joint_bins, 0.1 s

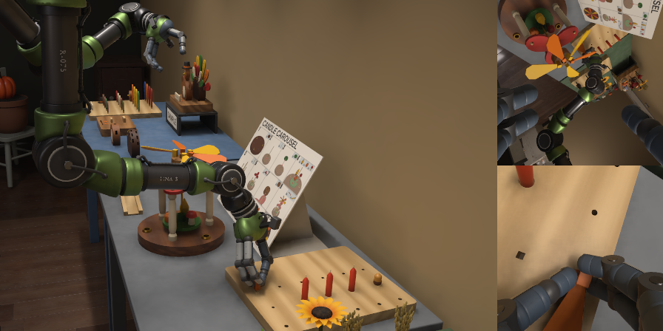R joints 23 -10 92 -12 -51 149, 368 -439 52, -27 -45 -85, -96 1 30, 3, tips 0 -11 144, 12 7 144, -12 11 146. L joints 12 37 76 86 -99 147, 623 129 449, -31 -72 -62, 49 -68 55, 70, tips 0 44 145, 12 -43 146, -12 -43 146. Torso joints 765. Base. Camera -493 -1123 685, 73 61 -32, 65 -76 3

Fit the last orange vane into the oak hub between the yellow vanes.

128 128 132 128 125 127 0 128 128 128 128 128 128 128 128 128 128 128 128 128 128 128 142 128 128 128 128 128 128 128 128 128 128 128 128 128
